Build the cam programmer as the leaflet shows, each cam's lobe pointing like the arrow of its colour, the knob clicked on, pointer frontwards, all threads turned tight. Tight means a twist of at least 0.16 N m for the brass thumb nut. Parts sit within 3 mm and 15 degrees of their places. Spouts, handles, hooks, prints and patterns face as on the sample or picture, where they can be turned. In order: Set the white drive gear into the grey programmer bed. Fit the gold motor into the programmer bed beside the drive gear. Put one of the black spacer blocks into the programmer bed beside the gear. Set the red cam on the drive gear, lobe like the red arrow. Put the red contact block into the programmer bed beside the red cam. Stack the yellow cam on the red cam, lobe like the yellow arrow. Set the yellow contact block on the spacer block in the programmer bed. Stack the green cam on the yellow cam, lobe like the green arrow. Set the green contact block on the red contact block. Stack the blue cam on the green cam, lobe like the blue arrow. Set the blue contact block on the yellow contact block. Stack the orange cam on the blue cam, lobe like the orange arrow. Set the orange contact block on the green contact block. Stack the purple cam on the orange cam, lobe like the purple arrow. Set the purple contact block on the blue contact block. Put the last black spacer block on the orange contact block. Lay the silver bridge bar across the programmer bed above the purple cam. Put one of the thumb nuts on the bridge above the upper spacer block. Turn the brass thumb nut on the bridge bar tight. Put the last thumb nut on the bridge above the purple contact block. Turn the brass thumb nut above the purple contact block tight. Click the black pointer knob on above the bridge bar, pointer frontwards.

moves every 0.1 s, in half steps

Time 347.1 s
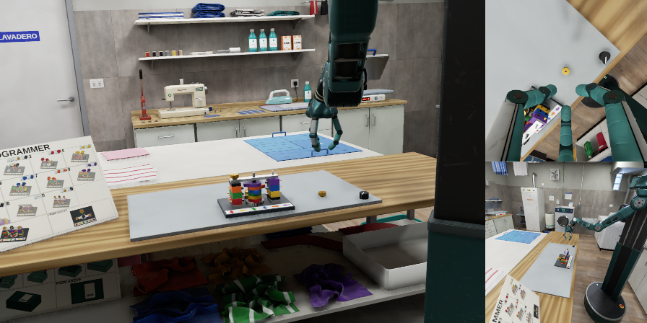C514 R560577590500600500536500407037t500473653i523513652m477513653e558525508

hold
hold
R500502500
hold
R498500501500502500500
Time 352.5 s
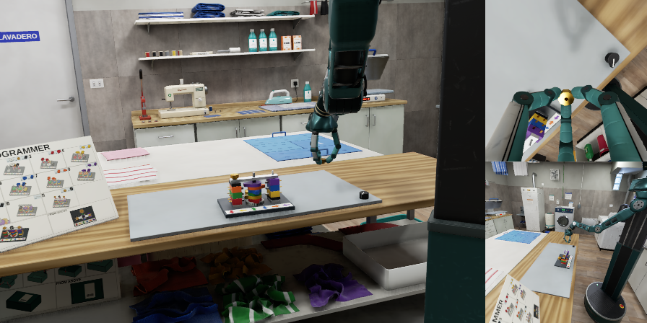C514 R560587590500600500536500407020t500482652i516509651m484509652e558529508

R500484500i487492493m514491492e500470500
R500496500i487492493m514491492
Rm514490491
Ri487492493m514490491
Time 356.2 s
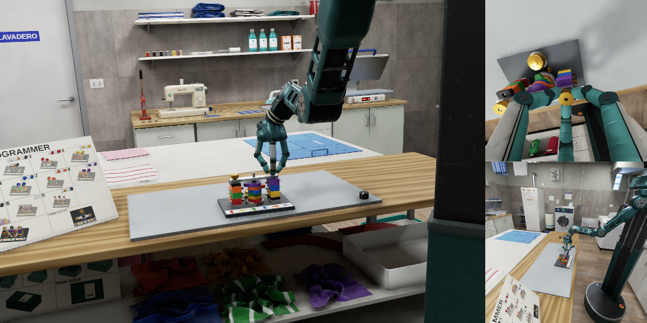C514 R518591574499600500581501441019t500482652i516509651m485509651e543533498

R499500498502590499500t500518491i482487489m519485487
R499500498502574499500i482487489m519485487
R499500498503548501500i482487489m519485487
Ri483487489m519485487
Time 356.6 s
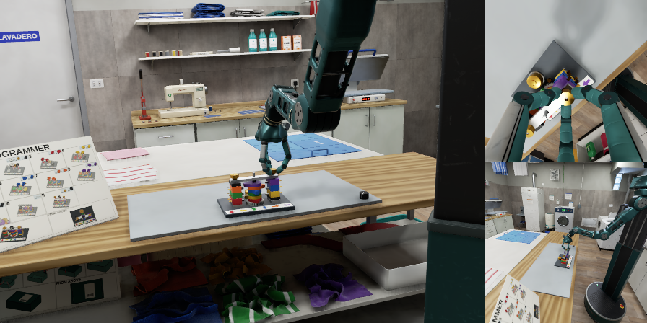C514 R518591575499600502539502408019t500482652i516509651m485509651e540537492

R501500497500504500500i483487489m518485488
Ri483487490m518485488
Rt500517491i484487490m518486488
R502500499499498498500t500508496i492494496m509493495
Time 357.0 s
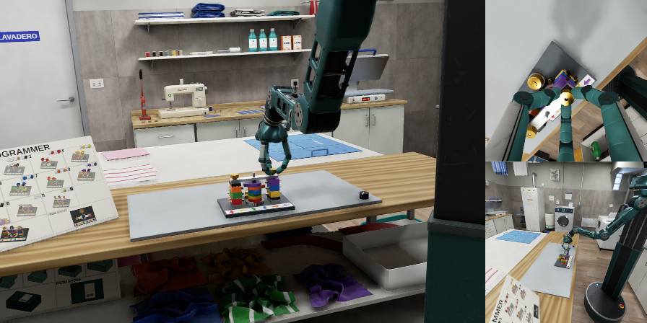C514 R518591575499600502537502407019t500482652i516509651m485509651e540537492

R502498499496498497500t500499500i499500500m501500500
R502498499496496497500i501500500m499500500
R501498502497494499500t500499500i502501500m499501500
R501498502499484498500t500499500m499501500
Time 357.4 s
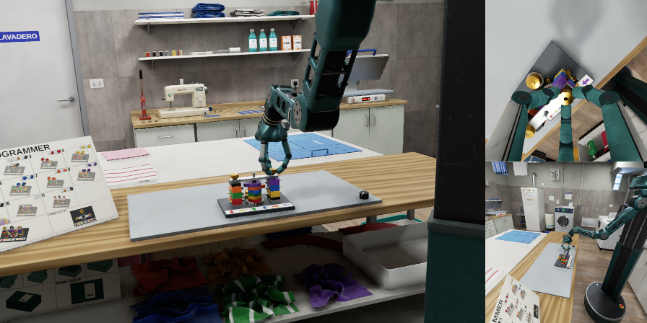C514 R518590575500600500540500408024t500480652i518510651m483510652e540536494

R500498500499470498500t500497500i503502500m498501500
R500498500493446495500m497502500
R498498501486418487500t500497500i502501500
R496496505482402480500
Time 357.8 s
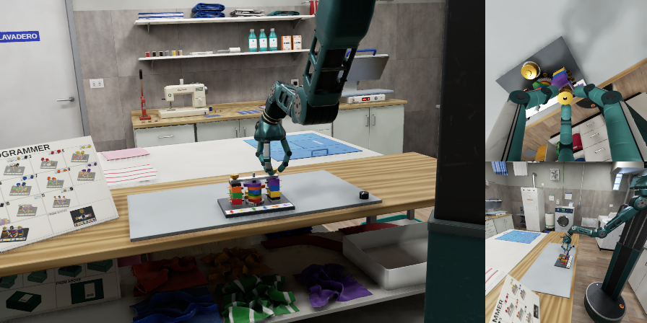C514 R519590574506600495573492432030t500476652i520512651m480511652e540532500

R495496503484396475500
R494496501491396475500t500499500m499501500
R496498497498396480500t500499500i501501501
R499498494500396488500t500499500m499501500
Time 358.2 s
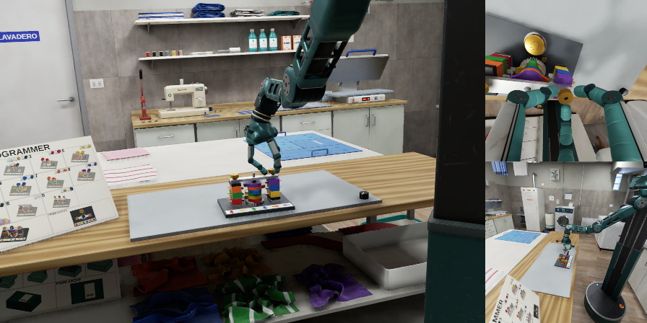C514 R518590575527596502596473504032t500475652i521512651m479512652e535521510

R502498495499398494500i502501501
R503498498499398498500
R503500501500396500500
R502500499500396500500
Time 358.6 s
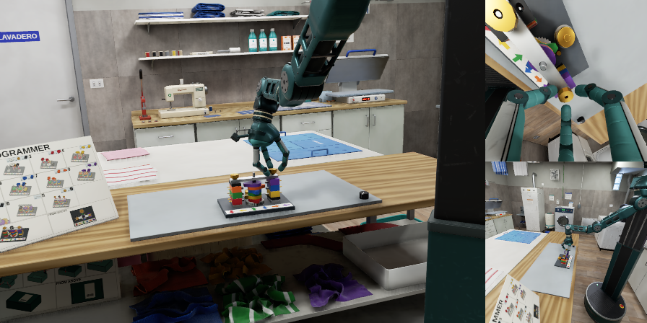C514 R519589574520596521565471571034t500475652i522513652m478513652e534520511

R503500498500398500500
R503500498500398500500
R502500499499398498500
R503500501499398498500
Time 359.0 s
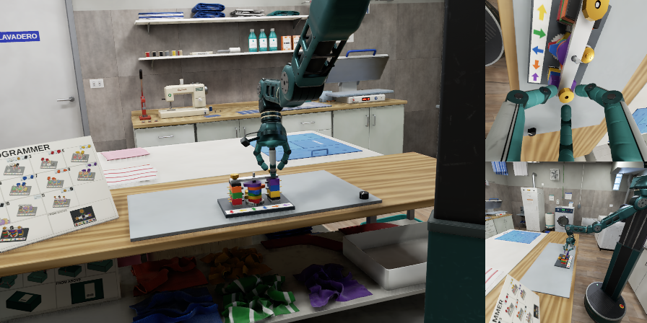C514 R519589574499596529496471596034t500475652i522513652m478513652e534520511

R501498502500398500500
R502500503500396500500
R501500502499396498500
R501498502499396498500
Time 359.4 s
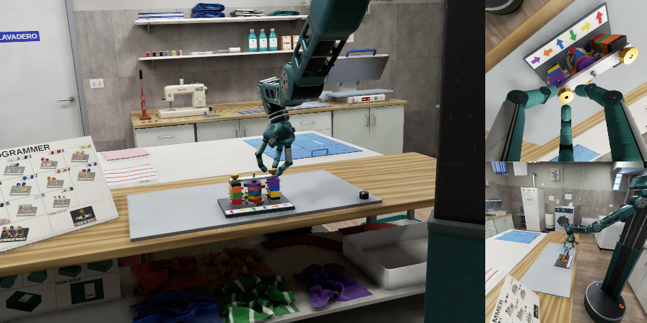C514 R519589575479596519429471565034t500475652i522513652m478513652e534520511

R501500502500396500500
R501500502500396500500
R499500503499398498500
R497500504502398499500
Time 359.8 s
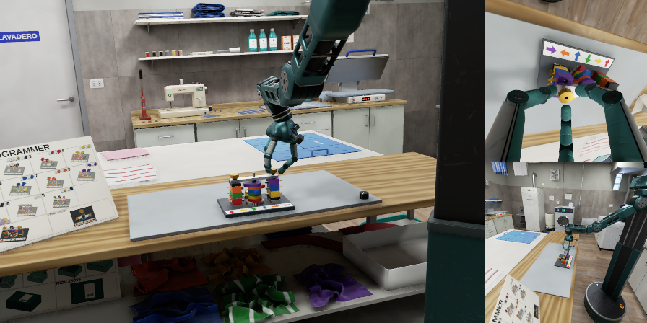C514 R519589575471596498404471496034t500475652i522513652m478513652e534519511

R497500504500396500500
R498500501500398500500
R497498502500396500500
R498502501500396500500
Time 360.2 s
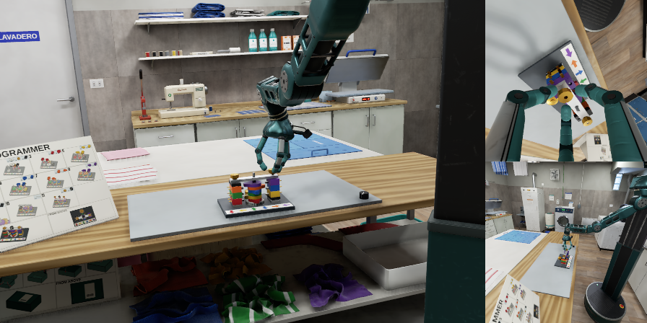C514 R519589575481596478436471429034t500475652i522513652m478513652e534519511

R497500502502398499500
R498502501502408499500t500504500i496498500m504498500
R497502499500424500500
R498502501500454500500t500504500i496498500
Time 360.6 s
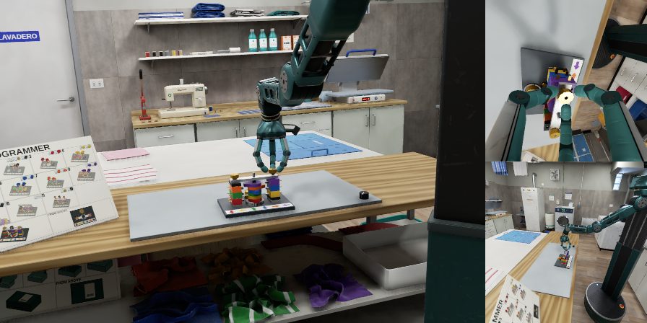C514 R518589575499596471495471404029t500478652i520511652m481511652e534520511

Rt500503499i495497498m504498498
R502500499500512500500t500511495i486492493m514492493
R503500498500538500500t500516492i480488488m520488489
R503500498500566500500t500514494i483490491m516491492
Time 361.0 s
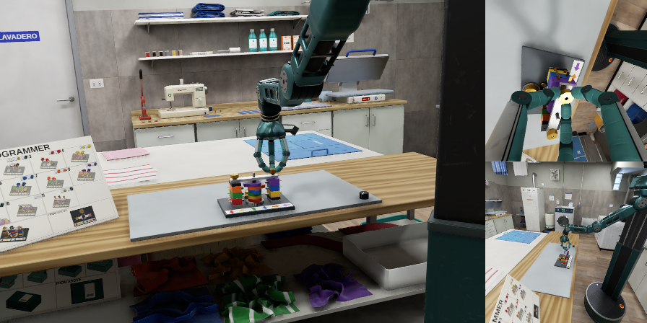C514 R519590575497596472490471405021t500481651i516509651m484509651e534520511

R503498498501592502500t500510496i487492493m513493494
R504498495501606502500
R503500496500610500500t500511495i486492492m515492492
R502500495499608498500t500512494i485491492m516491491
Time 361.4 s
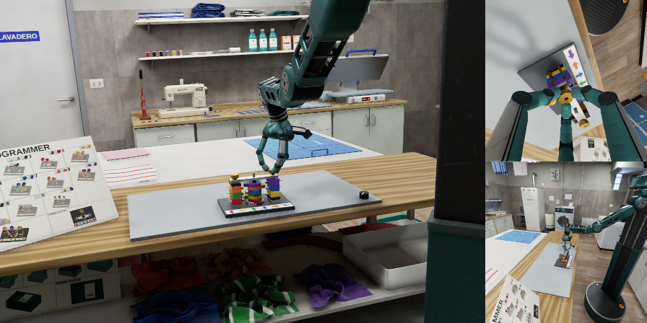C514 R519590575478596482428471437021t500481651i516509651m484509651e534520511

R502500495500608500500t500513494i484491491m517490490
R500500496500610500500i485491492m516490491
R500500496498610501500t500512495
R498500497498610501500
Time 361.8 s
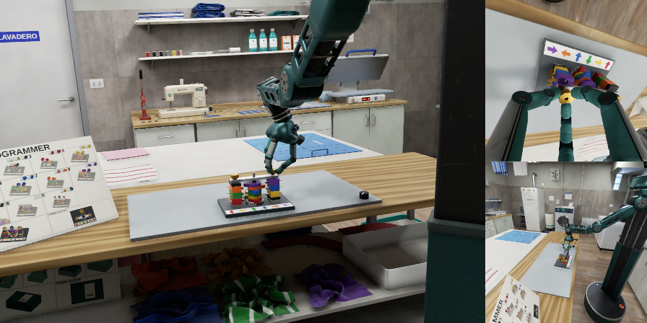C514 R519590574472596504405471512020t500481651i516509651m484509651e534520511

R498498497500608500500t500511495i486492493m515491492
R496500497500608500500
R496500497500610500500t500510496i487493493m513492493
R496498500500608500500t500509496i488493494m513492493
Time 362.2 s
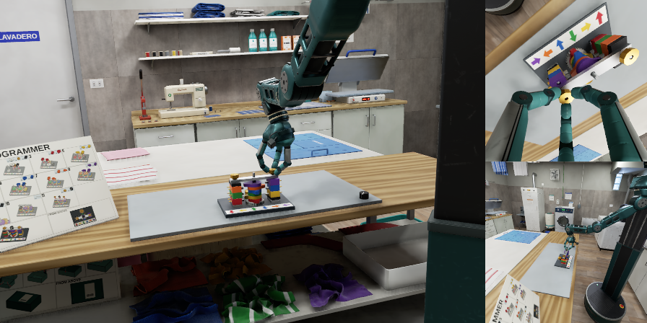C514 R519590574484596524445471578020t500481651i516509651m484509651e534520511

R496500500501608502500m512493494
R496500500501610502500t500509496i489494494
R497500502501610502500i490494495m511493494
R497500504501610502500t500508496
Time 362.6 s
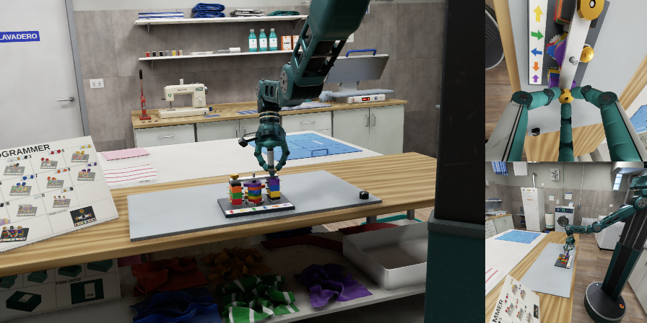C514 R518590574507596528520471594021t500481652i516509651m484509651e534520511

R497500504501608502500m511493494
R497500504500610500500
R500500504500610500500
R500500504501608502500t500509496i489494494m512492493
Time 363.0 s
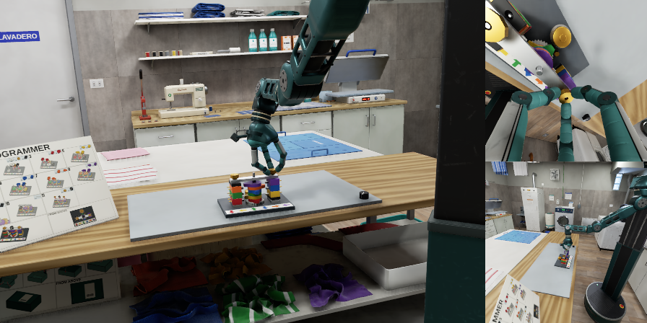C514 R518590574526596514583471548021t500481651i516509651m484509651e534519511

R500498504501610502500
R502498503501610502500t500510496i488493494m513492493
R502500503501608502500m513492493
R504500503502608499500m513492493
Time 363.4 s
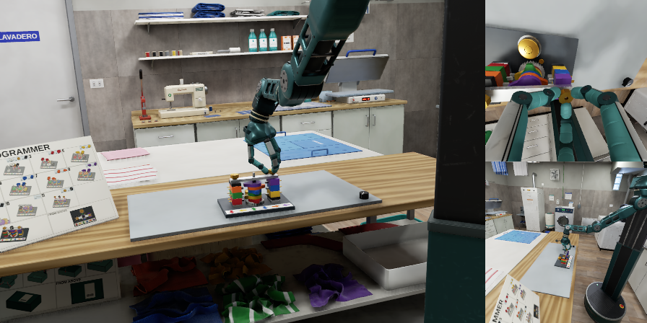C514 R518590575527596491591471471021t500481651i516509651m484509651e534519511

R504500503502608499500m513492493
R503500501500598500500i489494494m512492493
R503500501500580500500t500509496m511492494
R502500499500552500500t500508496i490495495m511493494
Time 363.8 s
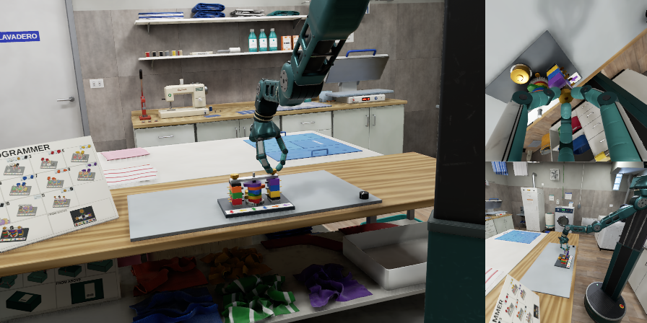C514 R518590575515596475549471418021t500481652i516509651m484509651e534519511

Rm510493494
R499498498502504499500t500505498i494497497m506495497
Rm507495496
Rt500506498i493496497m508494496
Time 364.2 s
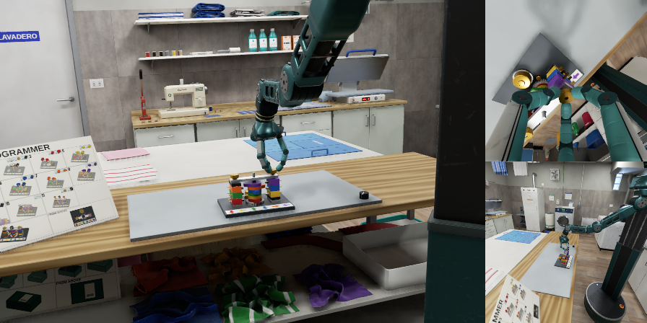C514 R518590575513596475541472413021t500481652i516509652m484509651e534520511

Rm508494496
Rm507494496
Rm507495496
R501498497i493496497m507495497
Rt500505498i494497497m506495497
Rm506495497
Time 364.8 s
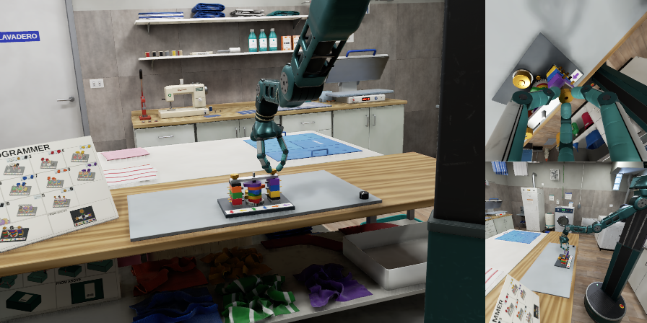C514 R518590575513596475541472413022t500480652i516509652m484509651e534520510

Rt500506497m507495496
Rt500507497i493496496m507494496
Rt500505498i495497497m505496497
R501498497498498501500t500501499i498499499m501499499
Rt500499500i501500500m499500500
R501498497500496500500t500499500i501501500m499501500
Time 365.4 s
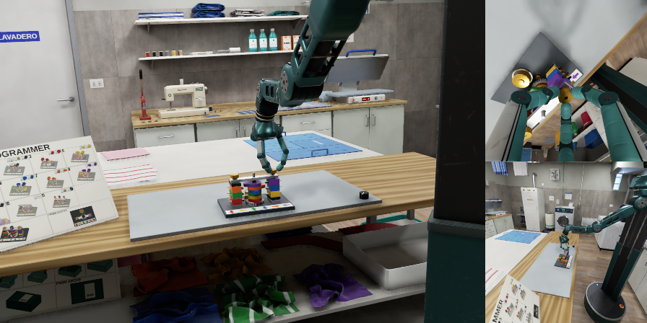C514 R518589575513596474542471414024t500478652i517510652m483510651e534520511

R499498498500490500500t500499500i502501500m498501500
R499498498500476500500t500498500i503501500m498501500
R499498498500456500500t500497499i503502500m497502500
R498498497500426500500m498501500
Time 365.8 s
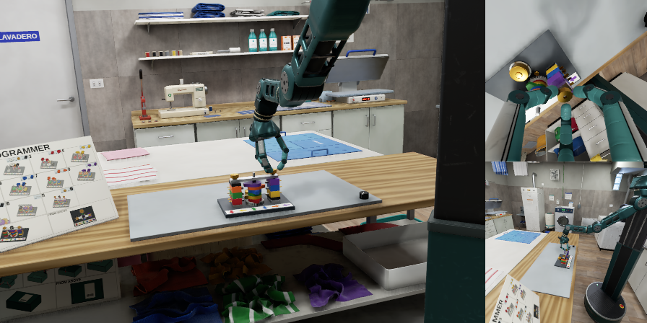C514 R519589575519596478563471428030t500476652i520511652m481511651e534520511

R496498497500402500500t500499500i502501500m498501500
R498500497500392500500t500499501i502501501m498501501
R498500497500390500500
R500500496500390500500
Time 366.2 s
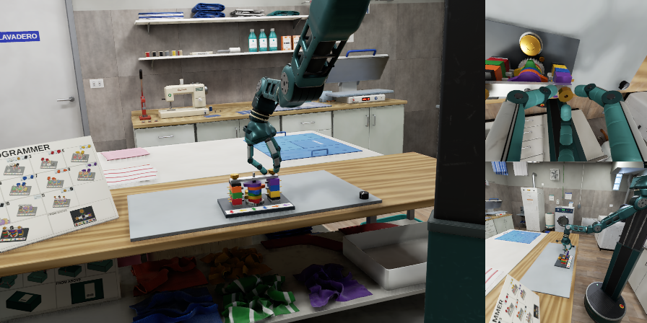C514 R518589574529596499596471496034t500474653i522512652m479512652e534521510

R501500497500390500500
R503500496499390498500m499501500
R503500498499390498500
R503500498497392499500
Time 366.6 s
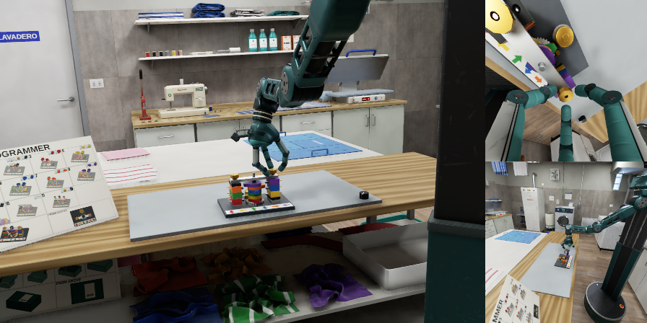C514 R519589574520596521566471569035t500474653i522513653m478513652e534521510

R503498498498392501500
R503498498500390500500
R503500498499390498500
R503500501499392498500
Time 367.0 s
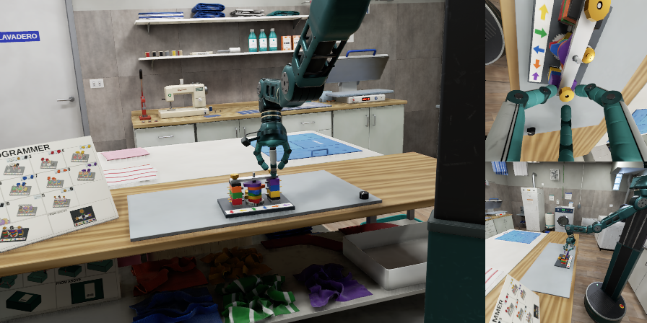C514 R519589574498596529494471596035t500474653i522513653m478513652e534521510

R501500502500390500500
R501500502500390500500
R502500503499392498500
R502500503499392498500
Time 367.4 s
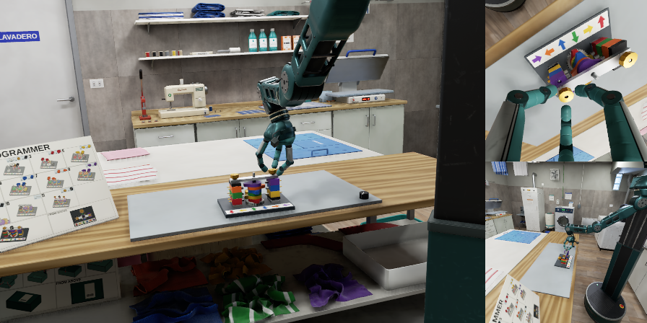C514 R519589574478596518425471560035t500474653i522513653m478513652e534520511

R499500503500390500500
R499500503500390500500
R499500503499390498500
R499498503502392499500
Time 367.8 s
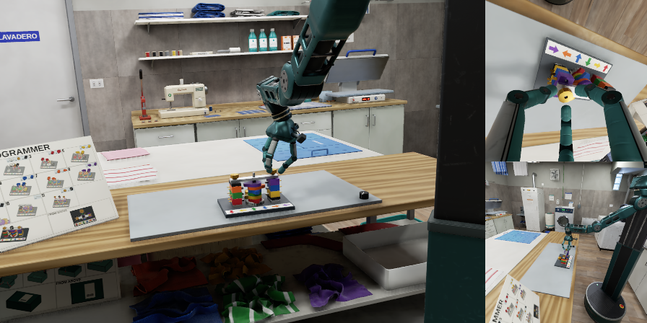C514 R519589575472596495405471485035t500474653i522513653m478513652e534519511

R499500503502392499500
R498502501500390500500
R497500502500390500500
R497498502500392500500
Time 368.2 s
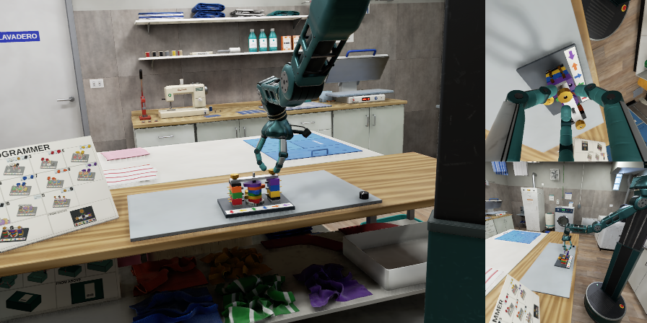C514 R519589575484596476448471420035t500474653i522513653m478513652e534520511

R496500500500396500500t500504500i497498500m502499500
R497502502502412499500t500505500i496497500m504498500
R498502501502434499500t500505500
R500502500500464500500t500503500m504498500
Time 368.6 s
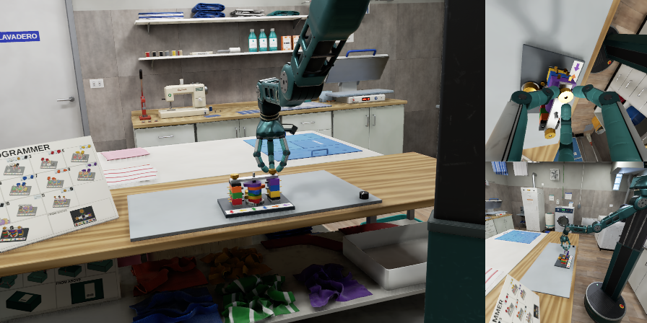C514 R518589575501596472502472404026t500479653i518510653m481511652e534520511

R502500499500496500500t500504499i496498499m503498499
R502500499500526500500t500508497i491495496m508495496
R503500498500552500500t500508496i490494495m509495495
R503500496500580500500t500508497i491495496m508495497
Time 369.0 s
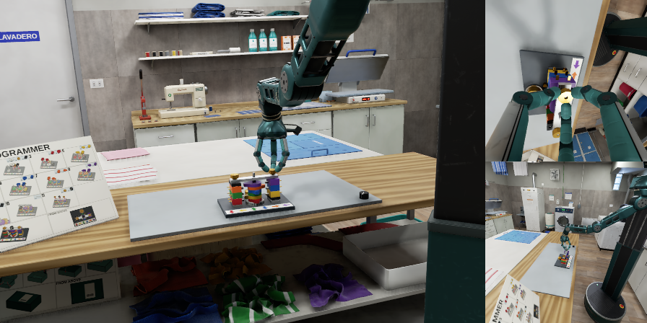C514 R519589575493596472476471407021t500481652i516509652m483510651e534520511

R504500495500600500500t500507498i493496497m506496498
R504500495500608500500t500507497i492495496m507496497
R503500494500610500500t500507497i493496497m506496497
R502500495500610500500t500505498i495497498m504497498
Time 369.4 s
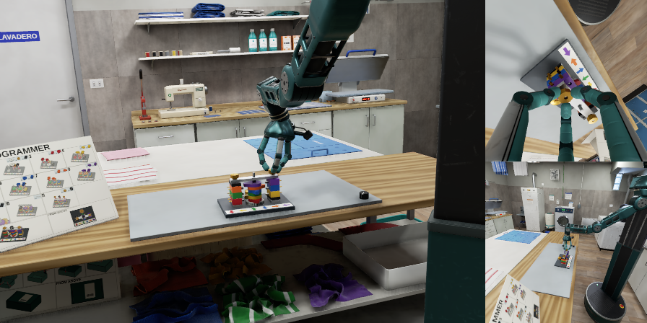C514 R519589575475596486416472454021t500481652i515509652m483510652e534520510

R502500495500610500500t500504498i497498498m503498498
R500500496500608500500i497498499m502498499
R499500494500608500500t500503499i497498499
R497500495498610501500t500504498i496497498m504497498
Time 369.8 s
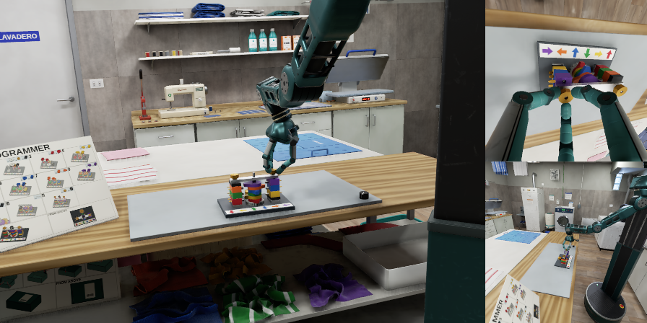C514 R519589574473596510409471531022t500481652i516509652m483510652e534521510

R498500497498610501500t500506498i494496497m505496498
R498500497500608500500t500505498
R496500497500608500500t500505498
R496500497501608502500m504497498
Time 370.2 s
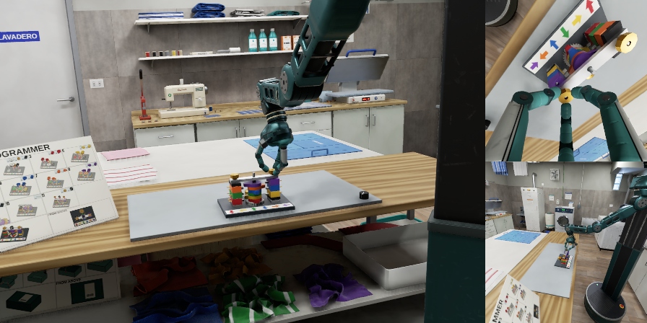C514 R519589574489596526461471588022t500481652i516509652m483510652e534520511

R497500499501610502500i495497498m504497498
R496500500500610500500t500504498i496497498m503497498
R497500502498608501500
R497500502501610502500t500504499m503498499
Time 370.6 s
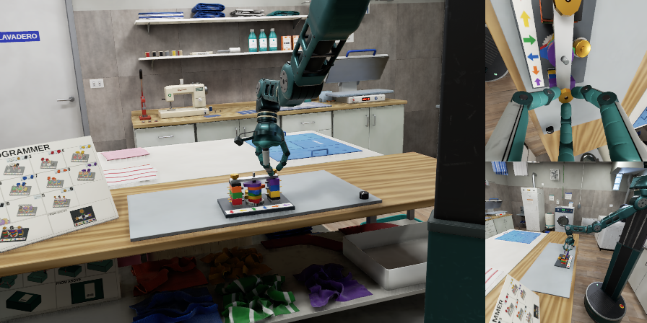C514 R518589574512596526539471588022t500481652i516509652m483510652e534520511

R498500501501610502500m504497498
R499500503501608502500t500506498i493496497m505496498
R500500504500608500500
R500500504500610500500t500504498i495497498m503498499
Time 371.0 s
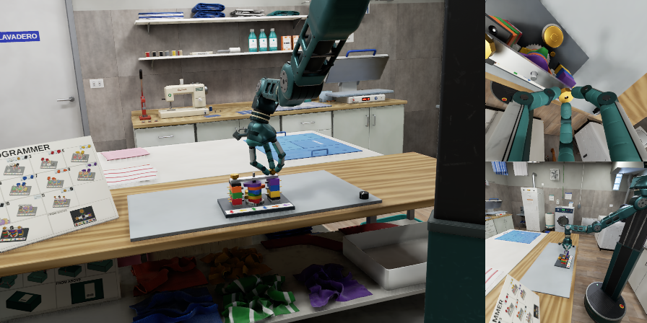C514 R518589574528596509591471530021t500481652i516509652m484509652e534520511

R502500503501610502500t500503498i496497498m501499499
R502500503501610502500t500502499i497498499m500499500
R504500503500608500500i498498499m500499500
R504500503502610499500t500504499i495497498m503498499
